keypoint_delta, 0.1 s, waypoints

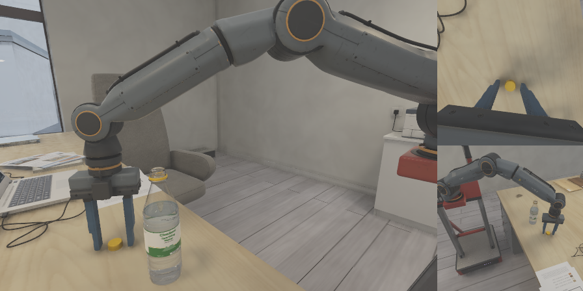R -242 322 444, -1 100 0, 98 1 19, 58. Camera 337, 0 22 97, 100 1 0

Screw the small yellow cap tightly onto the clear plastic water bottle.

R500500500539500509461499493
